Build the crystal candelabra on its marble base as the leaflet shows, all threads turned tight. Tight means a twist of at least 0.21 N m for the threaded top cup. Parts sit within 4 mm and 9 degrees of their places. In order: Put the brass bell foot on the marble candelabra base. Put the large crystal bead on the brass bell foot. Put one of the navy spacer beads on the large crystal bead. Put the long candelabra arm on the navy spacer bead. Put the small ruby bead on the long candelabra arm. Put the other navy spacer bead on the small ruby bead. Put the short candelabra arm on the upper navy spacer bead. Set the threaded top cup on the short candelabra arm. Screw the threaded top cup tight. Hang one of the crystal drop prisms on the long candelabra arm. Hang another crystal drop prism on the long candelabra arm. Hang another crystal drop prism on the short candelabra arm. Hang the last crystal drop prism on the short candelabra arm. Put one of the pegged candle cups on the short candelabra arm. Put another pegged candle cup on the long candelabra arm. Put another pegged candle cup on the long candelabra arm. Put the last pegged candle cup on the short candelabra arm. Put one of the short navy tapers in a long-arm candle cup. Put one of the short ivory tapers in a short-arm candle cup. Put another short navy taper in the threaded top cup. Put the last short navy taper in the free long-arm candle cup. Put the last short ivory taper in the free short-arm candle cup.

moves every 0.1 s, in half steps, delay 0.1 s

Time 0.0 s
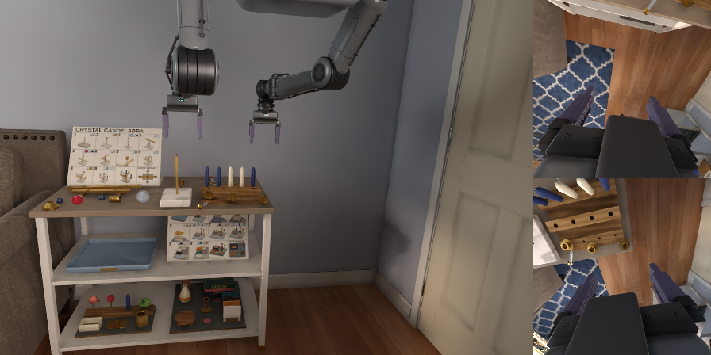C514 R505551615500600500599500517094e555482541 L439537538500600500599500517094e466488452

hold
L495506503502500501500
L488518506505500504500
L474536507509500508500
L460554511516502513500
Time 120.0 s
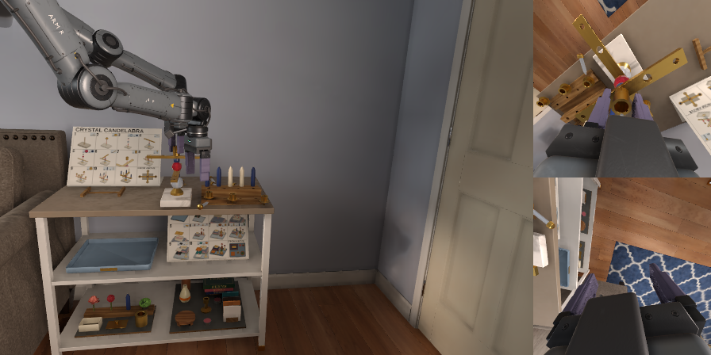C514 R452568532500600500559500419094e407499455 L414565617500600499419500558041e370470559

hold
hold
hold
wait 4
L500498500500514500500
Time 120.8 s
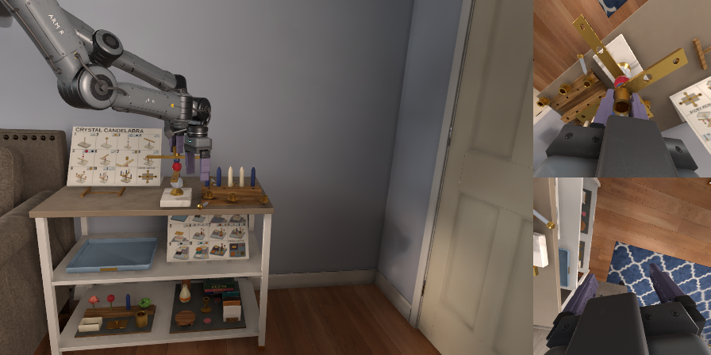C514 R452568532500600500559500419094e407499455 L414565617500600499419500558031e370470559

L500498500500540500500
L500498500500568500500
L499498502501590498500
L499498502501602498500
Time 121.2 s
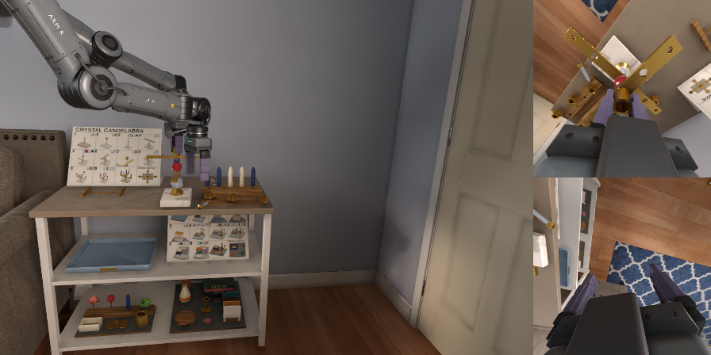C514 R452568532500600500559500419094e407499455 L414565617500600499446501584031e370473557

L499498502500606500500
L499498502502606501500
L499498502501606498500
L499498502501606498500e474536487
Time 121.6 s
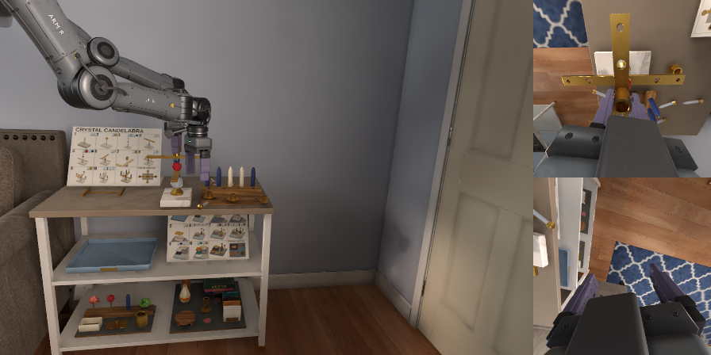C514 R452568532500600500559500419094e407499455 L414565617500600500523500597031e367479555

L499498502500606500500
L500500503500606500500
L500500503500606500500
L500500503501606498500
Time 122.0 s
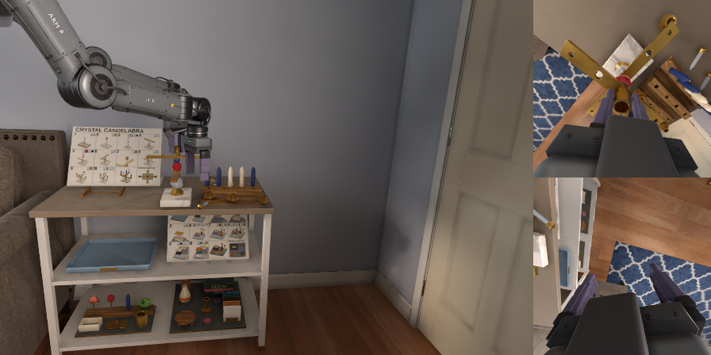C514 R452568532500600500559500419094e407499455 L414565617500600499587500550031e361485553

L499498502501606498500
L499498502501608498500
L500498503500608500500
L500498503500606500500
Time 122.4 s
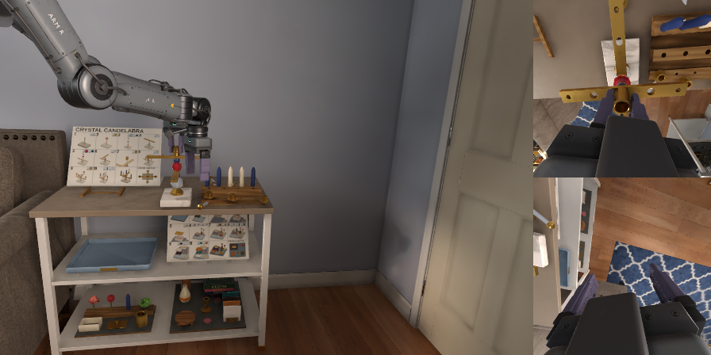C514 R452568532500600500559500419094e407499455 L414565617500600499596500471031e354490553

L500498503501604498500
L500498503501606498500
L500498503500606500500
L500498503502606501500
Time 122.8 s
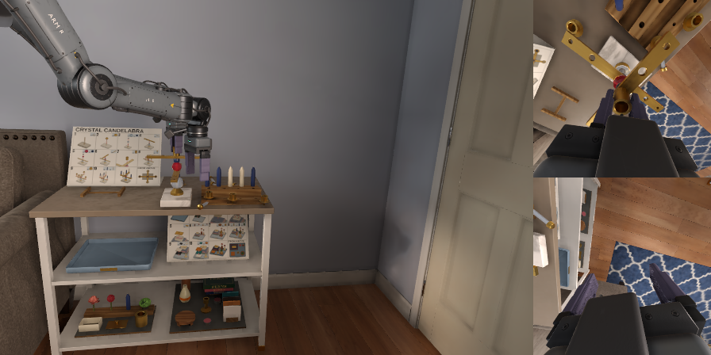C514 R452568532500600500559500419094e407499455 L414565617500600499545499411031e351491556

L500498503501606498500
L502498501501606498500
L502498501500606500500
L502498501500606500500
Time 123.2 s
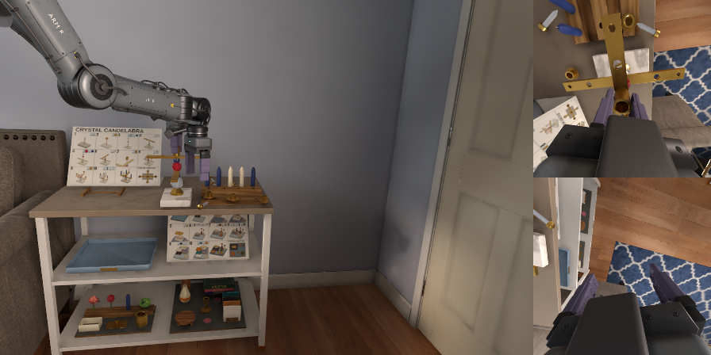C514 R452568532500600500559500419094e407499455 L414565617500600500476500403031e349490559

L502498501500606500500
L502498501500606500500
L502498501500606500500
L502498501500606500500
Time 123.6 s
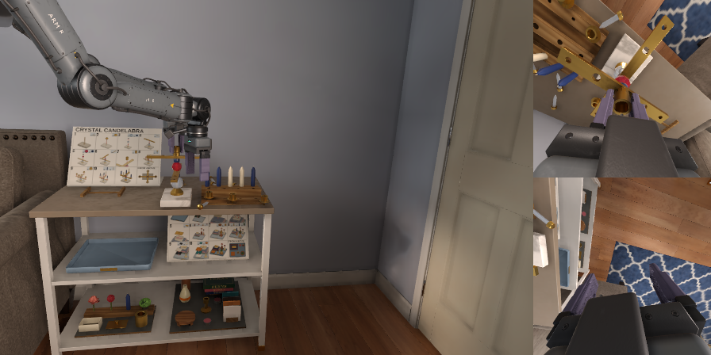C514 R452568532500600500559500419094e407499455 L414565617500600500413500451031e349484566

L502498501498606499500
L502498501498606499500e508474519
L502498501500606500500
L502498501501604498500
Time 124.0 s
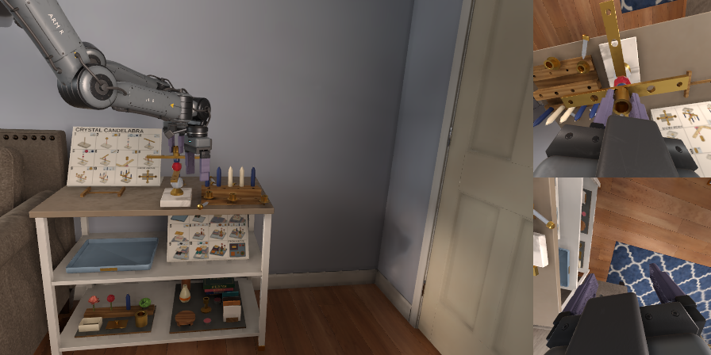C514 R452568532500600500559500419094e407499455 L414565617500600499408500539031e352476573

L500498500501606498500
L500498500500596500500
L500498500500578500500
L499498502500552500500
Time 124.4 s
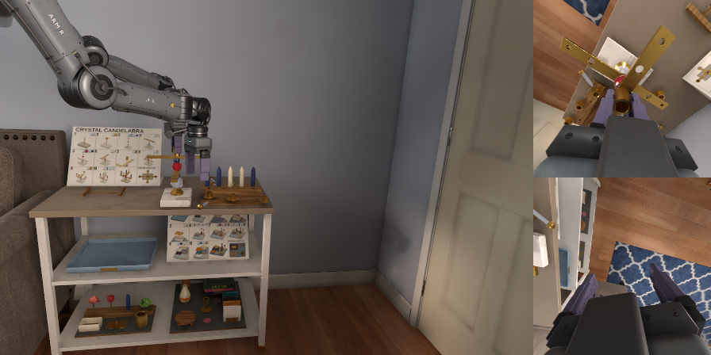C514 R452568532500600500559500419094e407499455 L414565617500600500459500591031e354471575

L499498502500524500500
hold
hold
L499498502500500500510
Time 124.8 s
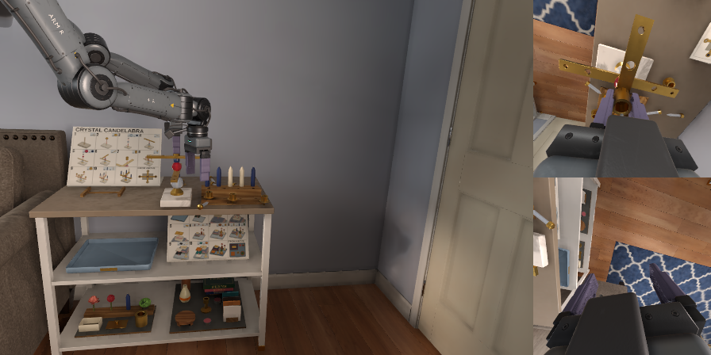C514 R452568532500600500559500419094e407499455 L414565617500600500476500597031e354471575

hold
hold
hold
L501500498500494500500
L501500498500474500500
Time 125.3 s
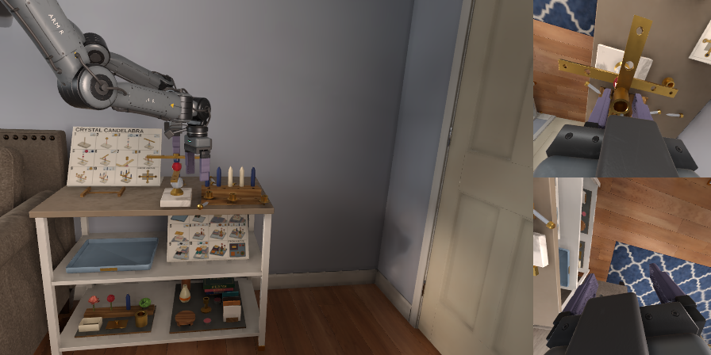C514 R452568532500600500559500419094e407499455 L414565618500600500476500597041e354471575

L501500498500448500500
L500500500500424500500
L500500500500408500500e489522491
L500500500500400500500
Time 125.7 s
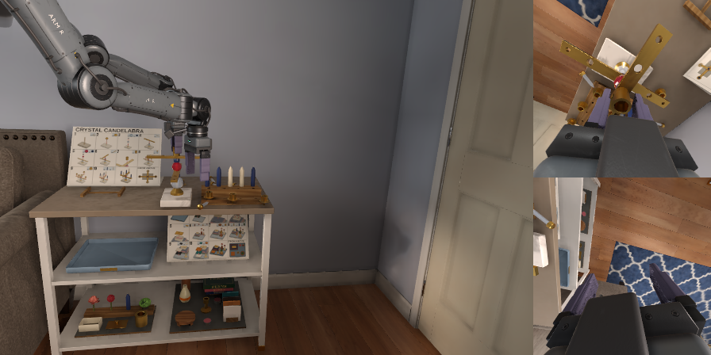C514 R452568532500600500559500419094e407499455 L414564617500600500435500576041e352474574

L500502500500398500500
L500500500500400500500e488528483
L501500498500400500500
L498502499500400500500
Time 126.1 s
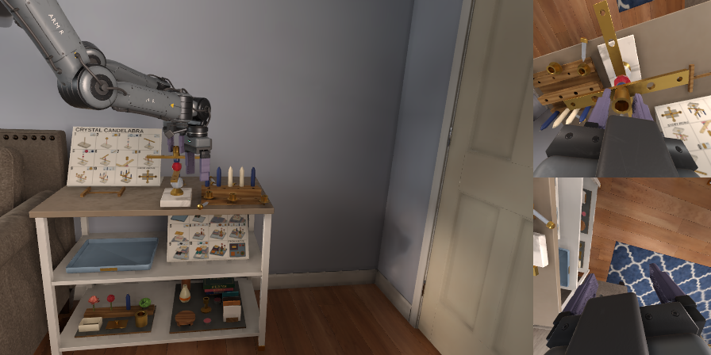C514 R452568532500600500559500419094e407499455 L414564617500600500400500509041e350480570

L500500500500400500500
L500500500500398500500
L500500500500400500500e497530469
L500500500500400500500
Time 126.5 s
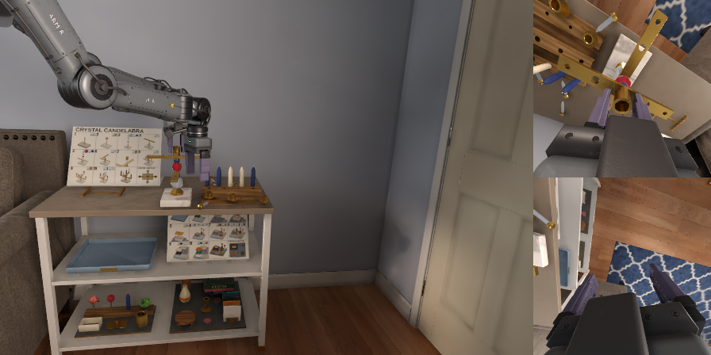C514 R452568532500600500559500419094e407499455 L414564617500600500417500444041e349484566

L500500500500400500500
L500500500500400500500
L500500500500400500500
L501502498500400500500
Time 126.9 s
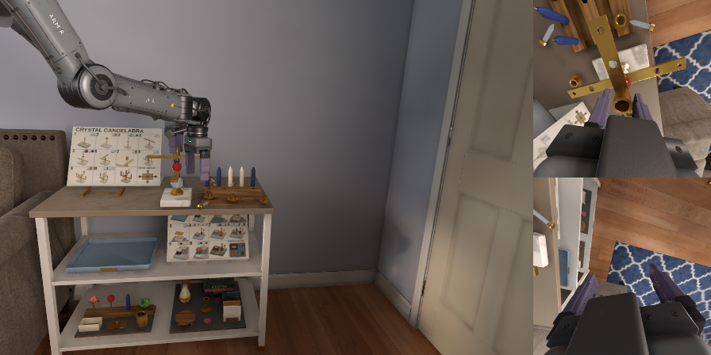C514 R452568532500600500559500419094e407499455 L414564617501600500489500401041e349490559

L500500500502400501500
L502500501502400501500
L502500501500404500500
L501500498500418500500
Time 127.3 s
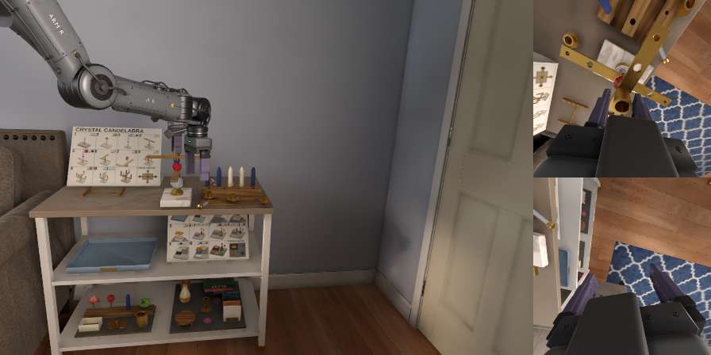C514 R452568532500600500559500419094e407499455 L414565617500600500562500421041e351491555

L500500500500438500500
L500500500500466500500
hold
hold
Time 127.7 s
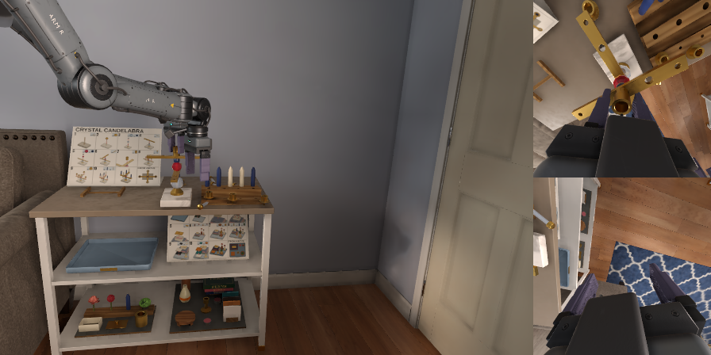C514 R452568532500600500559500419094e407499455 L414565617500600500587499450041e353491554

L500500500500500500478
hold
hold
hold
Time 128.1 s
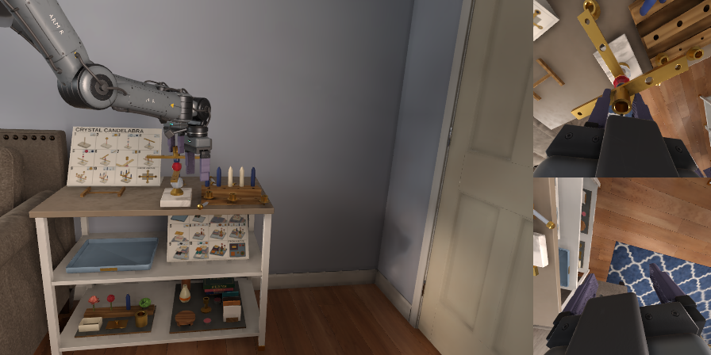C514 R452568532500600500559500419094e407499455 L414565617500600500587500451039e353491554

hold
hold
L499498502500504500500
L499498502500526500500
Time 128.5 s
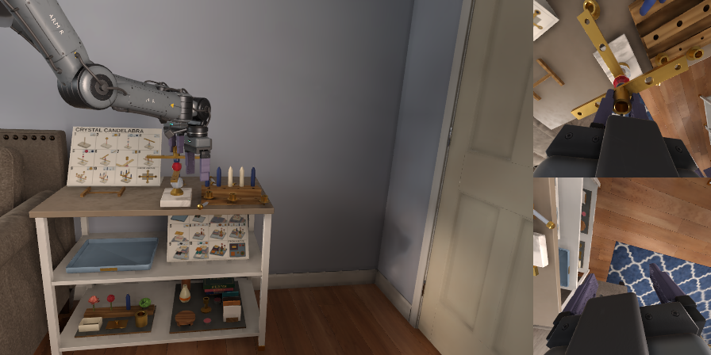C514 R452568532500600500559500419094e407499455 L414565617500600500586499450031e353491554

L499498502500550500500
L500498500500574500500
L499498502500592500500
L499498502500600500500
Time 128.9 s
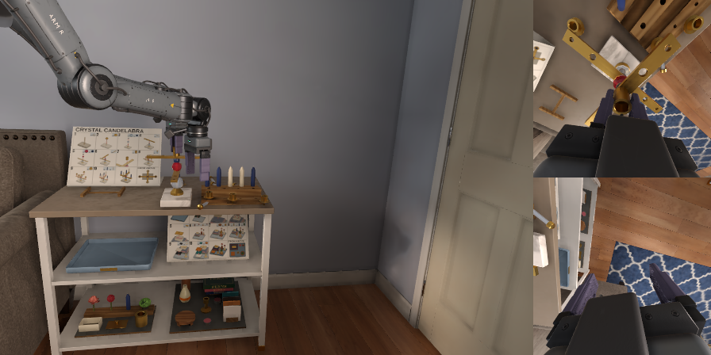C514 R452568532500600500559500419094e407499455 L414565617500600500558499418031e351491555

L499498502502600501500
L500498503502602501500
L500498503500602500500
L500498503501602498500
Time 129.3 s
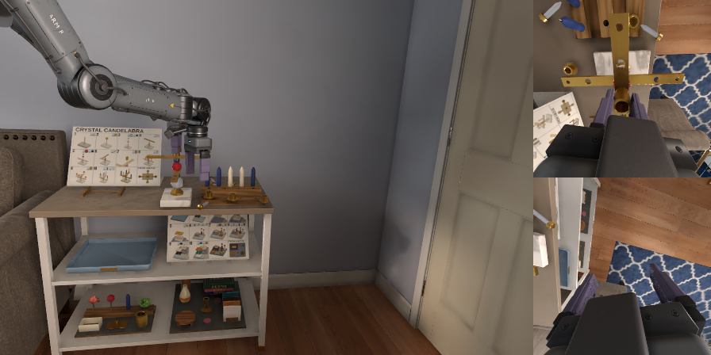C514 R452568532500600500559500419094e407499455 L414565617500600499477499403031e349489561

L500498503501602498500
L499498502500602500500e500480526
L499498502500602500500
L502498501500602500500
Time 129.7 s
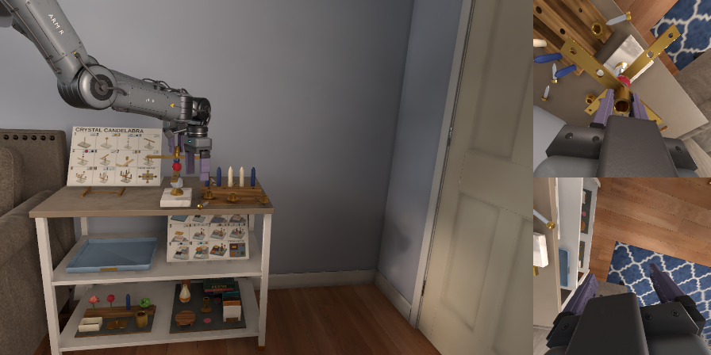C514 R452568532500600500559500419094e407499455 L414565617500600500416500445031e349485566

L502498501500602500500
L500498500500600500500
L500498500500600500500
L500498500500602500500
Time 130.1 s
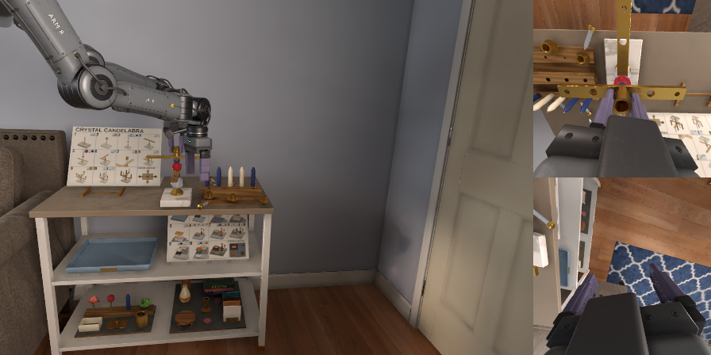C514 R452568532500600500559500419094e407499455 L414565617500600500400500509031e350479571

L500498500498598499500e510478513
L500498500500584500500
L500500500500564500500
L500500500500538500500
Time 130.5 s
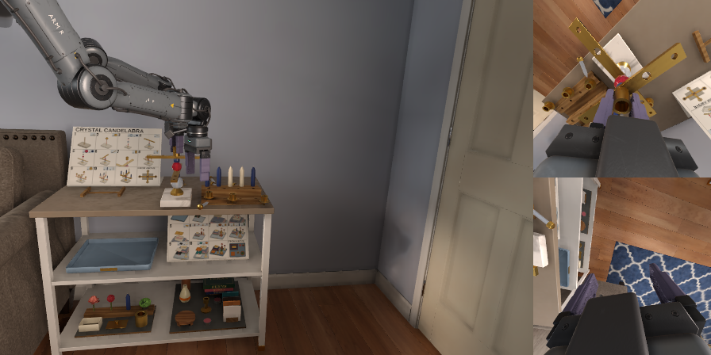C514 R452568532500600500559500419094e407499455 L414565617500600500431500572031e353474574

hold
hold
hold
L497498500500502500510
L497498500500502500509
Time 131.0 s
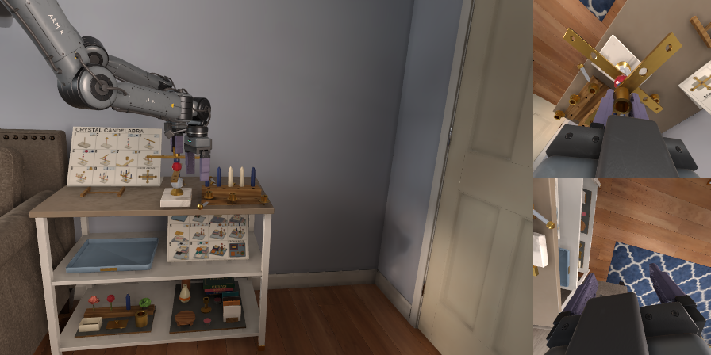C514 R452568532500600500559500419094e407499455 L414565617500600500435500576031e353473574

hold
hold
hold
hold
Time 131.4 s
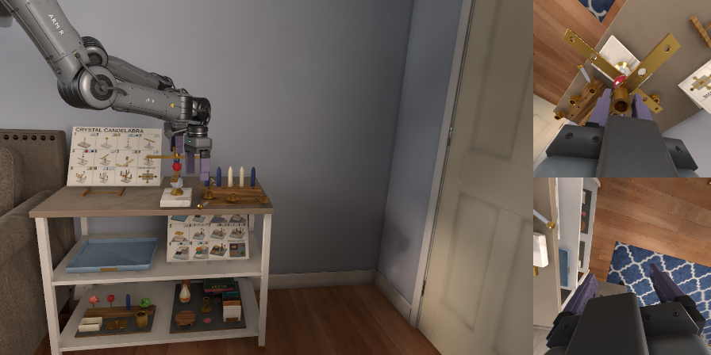C514 R452568532500600500559500419094e407499455 L414564617500600500435500576040e352474574

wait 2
L502492501
L502480501
L500470500
L498468499
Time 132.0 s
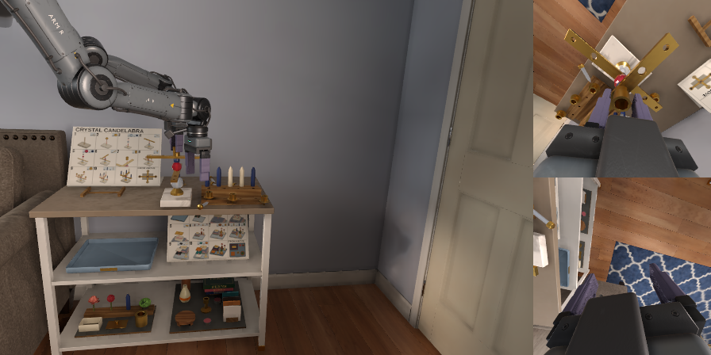C514 R452568532500600500559500419094e407499455 L414562618501600500436500576040e352473575

L500474500499474502500
L503488500499432502500
L501498498500404500500
L500502497500394500500e488532480
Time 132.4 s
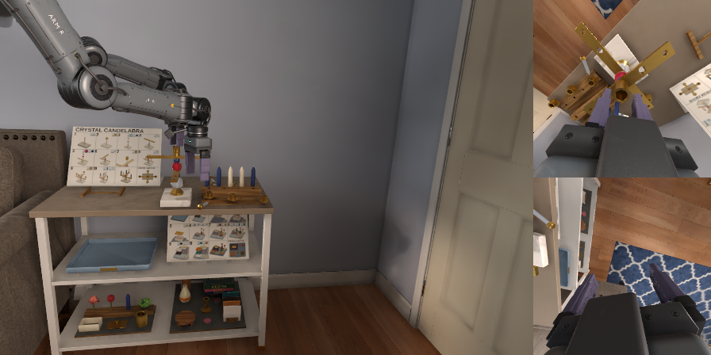C514 R452568532500600500559500419094e407499455 L414557618500600500414500551040e351475574

L498500499500394500500
L498500499500394500500
L499500502500418500500
L500502500500462500500
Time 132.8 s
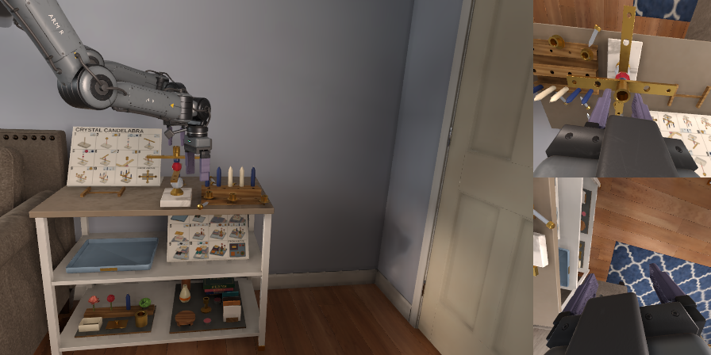C514 R452568532500600500559500419094e407499455 L414557617500600500403500474040e349482569

hold
L500500500500500500500
hold
hold
L500500500500500500474
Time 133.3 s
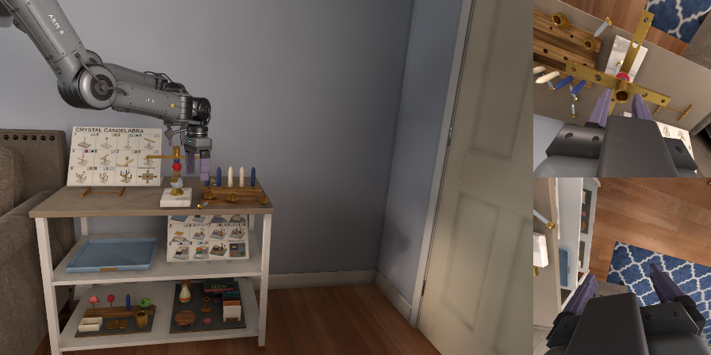C514 R452568532500600500559500419094e407499455 L414557617500600500406500465040e349482569

hold
hold
hold
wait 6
L500502500
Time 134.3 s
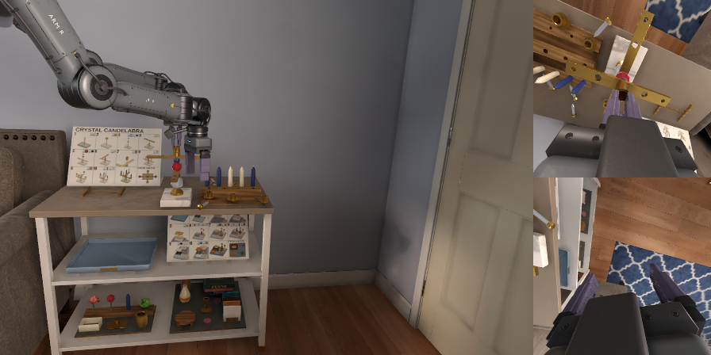C514 R452568532500600500559500419094e407499455 L414557617500600500406500465014e349482569

L500508500
L500512500
L500514500
L500518500
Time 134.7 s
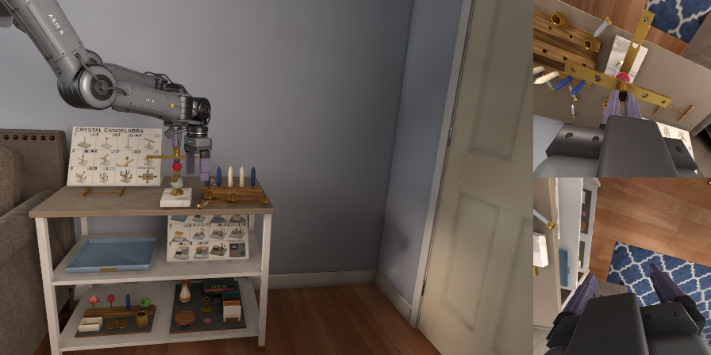C514 R452568532500600500559500419094e407499455 L414558617500600500406500465014e349481569

L500520500
hold
hold
hold
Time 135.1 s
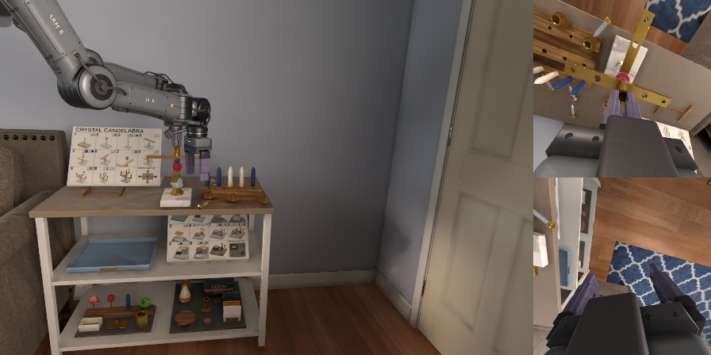C514 R452568532500600500559500419094e407499455 L414558617500600500406500465014e349481569

L500518500
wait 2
L499516502501516498500
L499518502501544498500
L500518500500562500500
L496518499500568500500
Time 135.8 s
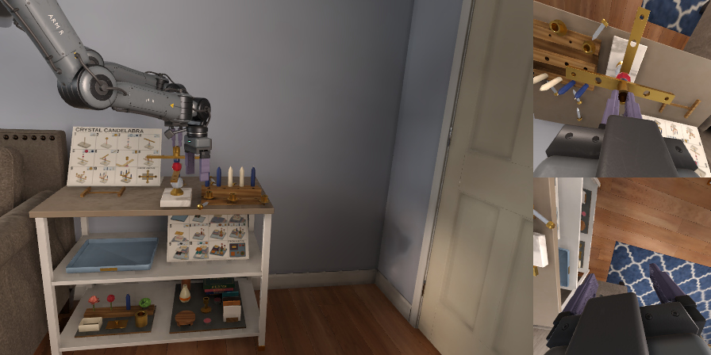C514 R452568532500600500559500419094e407499455 L415558618500600500401500486013e350478572

L494520498500570500500
L493522497500572500500
L493524497500572500500
L494524498500570500500
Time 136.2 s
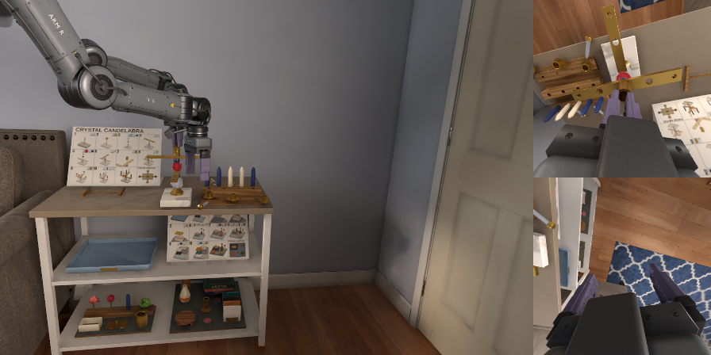C514 R452568532500600500559500419094e407499455 L415558618500600500407500537014e352474574

L493524497500554500500
L493524497500528500500
hold
hold
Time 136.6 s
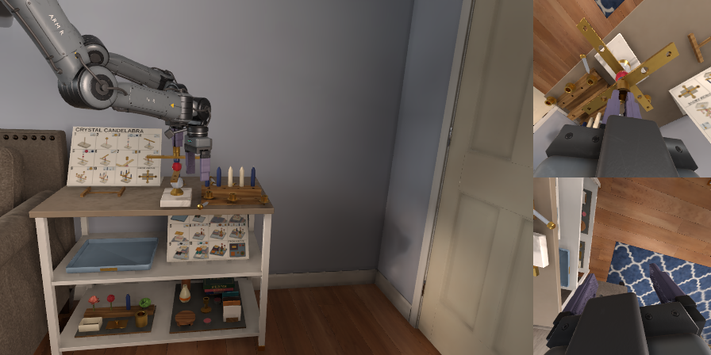C514 R452568532500600500559500419094e407499455 L415558618500600500423500563013e353472575

L493506497
L493484497
L495462496
L500450500
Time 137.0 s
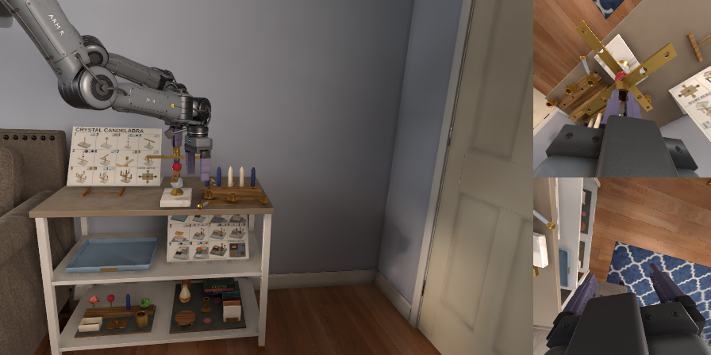C514 R452568532500600500559500419094e407499455 L414556617500600500423500564014e351472576

L502466501
hold
hold
hold
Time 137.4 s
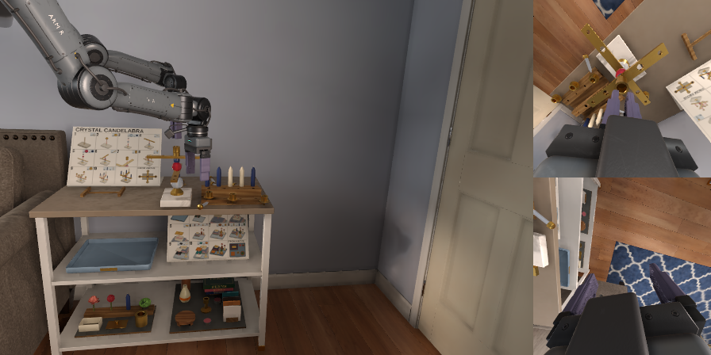C514 R452568532500600500559500419094e407499455 L414550618500600500423500564014e351471577

L509498492501496498531
L518496481504494498500
L529494464505490497500
L541492453507484498500
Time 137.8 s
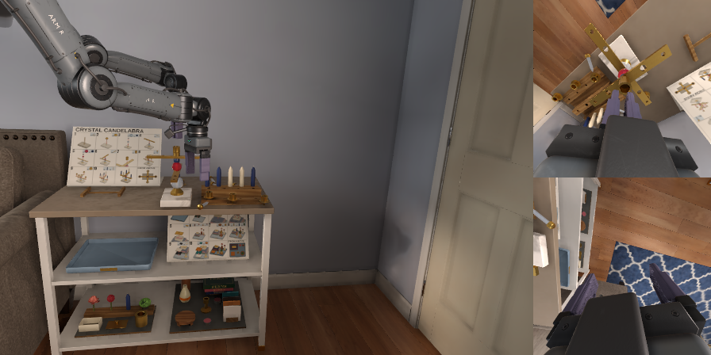C514 R452568532500600500559500419094e407499455 L417549615501600502421500561014e351474575

L552488442508480496500e517530463
L560486436512478494500
L562486430512478494500
L561486431511478493500
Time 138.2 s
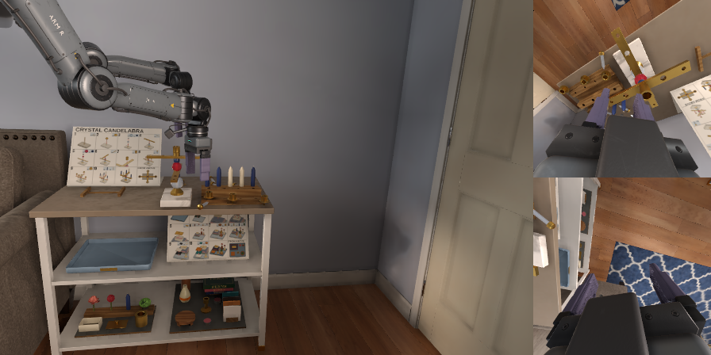C514 R452568532500600500559500419094e407499455 L427547603503600508413499550045e354479568

L556488440509480492500
L546490450508482494500
L532492464505488497500
L522494476504494498500
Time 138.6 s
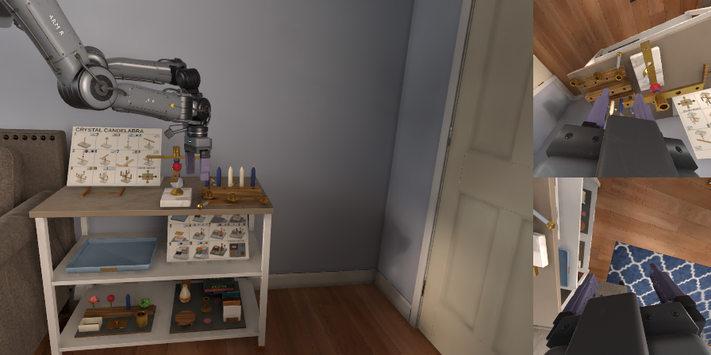C514 R452568532500600500559500419094e407499455 L439544590506598517407500536045e359482560

L510498490501496498500
hold
L500500500
hold
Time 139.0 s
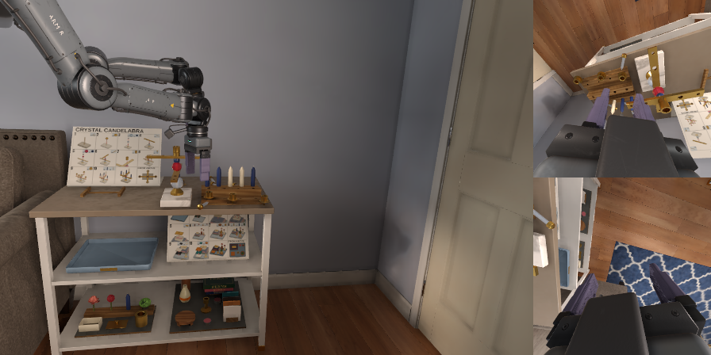C514 R452568532500600500559500419094e407499455 L442543587507598518405500533045e360482558

hold
R500506500 L500506500e497508497
R500516500e500514500 L500516500e497518497
R500526500e500526500 L498526499e498528499
R500534500e500536500 L499534502e500536500
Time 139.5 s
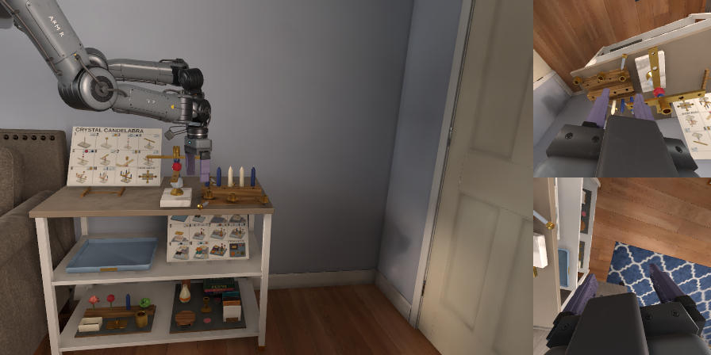C514 R452571532500600500559500419094e407502455 L442546587507598518406500533045e360486558

R500542500e500540500 L499544502e499542502
R500552500e502540501 L500552500e497542503
R500550500e502540501 L500550500e497542503
R500542500e500542500 L500542500e500542500
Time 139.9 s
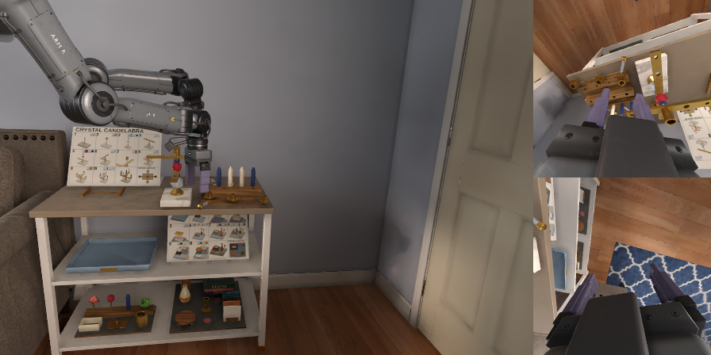C514 R452581532500600500559500419094e407511455 L442556587507598518405500533045e360495558

R500542500e500542500 L501542498e500542500
R500542500e498542499 L501542498e500542500
R500540500e500542500 L500540500e500542500
R500540500e500542500 L500540500e500542500
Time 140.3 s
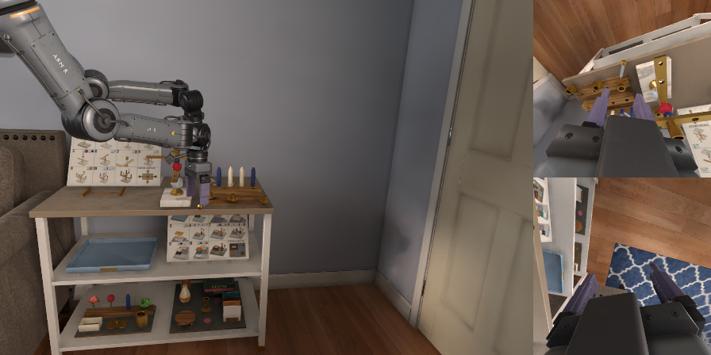C514 R452590532500600500559500419094e407521455 L442565587507598518406500533045e360504558

R500542500e500540500 L500542500e500542500
R500540500e500540500 L500540500e500542500
R500540500e500542500 L500540500e500542500
R500540500e500542500 L500540500e500542500
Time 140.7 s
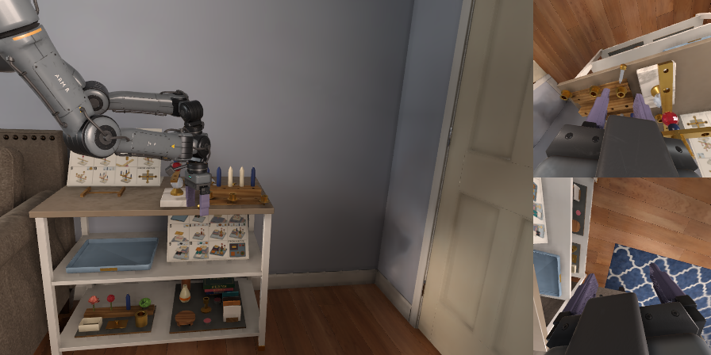C514 R452599532500600500559500419094e407530455 L442574587507598518406500533045e360513558

R500540500e500542500 L500540500e500540500
R500542500e500542500 L500542500e500542500
R500542500e500542500 L500542500e500542500
R500540500e500542500 L500540500e500542500
